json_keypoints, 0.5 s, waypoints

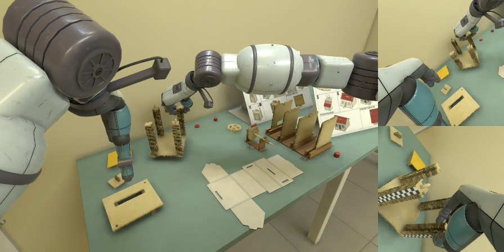R 920 42 157, 55 -27 -79, 43 90 -1, 19, tips 22 38 153, 30 77 155, 6 78 155. L 590 277 262, 0 0 -100, -100 0 0, 119, tips 22 14 152, 30 -130 154, 6 -130 154. Base. Camera 209 265 517, 81 -30 -51, -37 -93 -6
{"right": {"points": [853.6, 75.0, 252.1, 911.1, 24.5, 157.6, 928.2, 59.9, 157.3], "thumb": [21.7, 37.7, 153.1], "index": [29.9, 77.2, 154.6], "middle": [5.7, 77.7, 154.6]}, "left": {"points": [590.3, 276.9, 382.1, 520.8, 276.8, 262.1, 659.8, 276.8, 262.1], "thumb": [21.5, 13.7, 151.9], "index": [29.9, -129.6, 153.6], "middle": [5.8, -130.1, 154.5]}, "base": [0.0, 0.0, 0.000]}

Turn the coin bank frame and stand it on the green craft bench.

{"right": {"points": [857.6, 37.4, 252.1, 929.5, 20.5, 156.8, 931.0, 44.9, 156.7], "thumb": [22.7, 49.1, 150.2], "index": [29.7, 69.4, 152.4], "middle": [5.9, 73.9, 153.4]}, "left": {"points": [590.3, 277.0, 382.1, 520.7, 276.9, 262.1, 659.7, 277.0, 262.1]}, "base": [0.6, 0.2, 0.000]}
